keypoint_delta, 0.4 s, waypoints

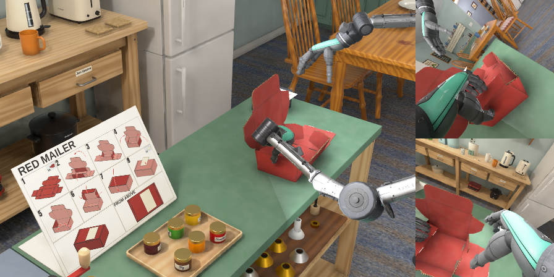R 362 735 1683, -21 94 -28, -81 -1 59, 94, tips 15 -8 124, 21 101 126, 4 101 125, -13 102 121, -28 100 105. L 239 913 1474, -4 93 36, -61 26 -75, 47, tips 15 -16 124, 21 -78 125, 4 -78 125, -12 -78 121, -28 -80 109. Base. Camera 1805, 1 50 86, 100 -1 0

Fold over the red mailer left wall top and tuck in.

R539554529464467455471469449t500499500i500500500m500500500r500500500l500501500 L499502500504499502498502496t499499500i500502499r500500500l500500500 B500500500
